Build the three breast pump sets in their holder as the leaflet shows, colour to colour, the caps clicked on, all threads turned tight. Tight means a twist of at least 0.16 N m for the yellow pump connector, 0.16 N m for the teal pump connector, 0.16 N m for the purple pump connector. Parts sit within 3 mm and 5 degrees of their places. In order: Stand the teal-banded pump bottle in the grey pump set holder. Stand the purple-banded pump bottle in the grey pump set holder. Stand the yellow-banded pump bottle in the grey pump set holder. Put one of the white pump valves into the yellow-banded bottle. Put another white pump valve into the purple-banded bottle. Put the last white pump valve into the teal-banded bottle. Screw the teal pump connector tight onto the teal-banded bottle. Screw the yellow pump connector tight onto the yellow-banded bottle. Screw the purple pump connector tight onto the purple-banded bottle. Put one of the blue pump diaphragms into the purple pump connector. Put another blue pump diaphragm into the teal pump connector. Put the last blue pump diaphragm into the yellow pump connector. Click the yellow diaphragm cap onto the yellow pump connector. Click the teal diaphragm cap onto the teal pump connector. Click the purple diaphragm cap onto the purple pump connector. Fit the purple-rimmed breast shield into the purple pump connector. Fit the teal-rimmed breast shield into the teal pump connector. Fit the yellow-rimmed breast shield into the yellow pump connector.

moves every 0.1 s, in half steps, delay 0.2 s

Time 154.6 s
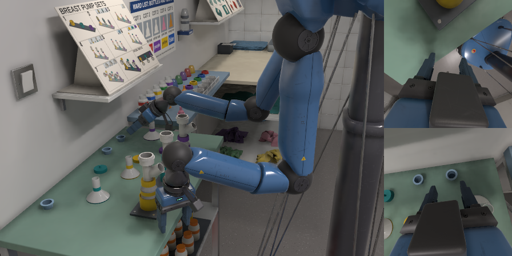C523 R432648614426565518525501597058e552618585 L483662471492598516589500545062e563627474

R478518511500502500500
R493514504
hold
hold
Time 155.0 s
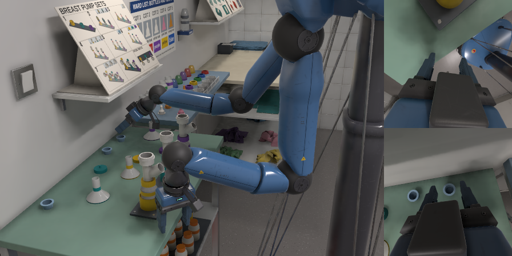C523 R421651619429567522530500596058e541612588 L483662471492598516589500545062e563627474

hold
hold
R492516502
R486530503
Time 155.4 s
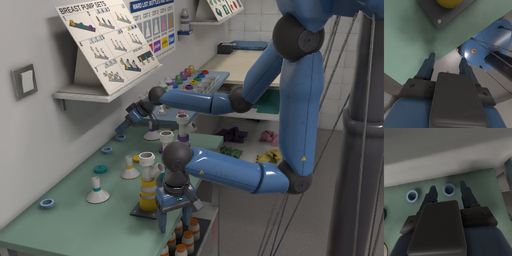C523 R421651619429567522530500595058e541612588 L483662471492598516589500545062e563627474

R486532503
R488528502
R494516501
hold
